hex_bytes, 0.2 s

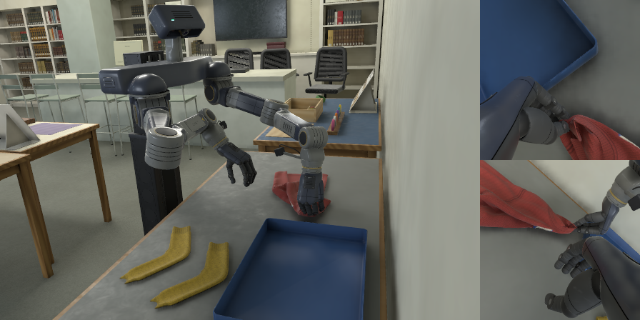R -21 479 1186, 0 100 0, 95 0 -32, 40, tips 15 20 125, 21 74 126, 4 74 125, -12 75 122, -28 76 109. L 185 545 1077, 15 89 44, 29 -47 84, 0, tips 14 -39 125, 21 -52 126, 2 -48 125, -13 -47 122, -28 -49 109. Base. Camera 599, -2 32 95, 100 5 0

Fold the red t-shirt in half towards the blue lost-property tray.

8008008008008008009658008008008008008008008008008008008008008008007FF7FA805800800800FFF7E68AC86280C76984C7FF79E8218007B78077F27B380D800800800
